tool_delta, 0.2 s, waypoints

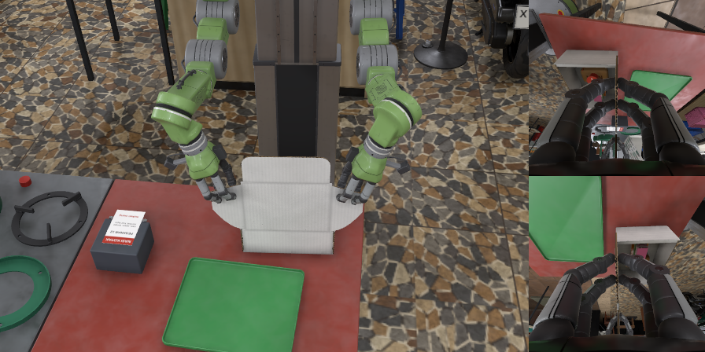R -130 973 1004, 34 94 -2, 7 0 100, 1, tips 19 -9 147, 18 9 147, -18 9 147, -18 -8 147. L 151 973 984, -34 94 3, -8 0 -100, 0, tips 18 5 146, 18 -7 146, -18 -6 145, -18 6 145. Base. Camera 1179, -3 68 74, 100 4 0

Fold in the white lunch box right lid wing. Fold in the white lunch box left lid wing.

R500501499500500500499t500526484i500464475m500463474r500535475 L499499498500500500500t500473482i500539470m500538471r500462472 B500500500
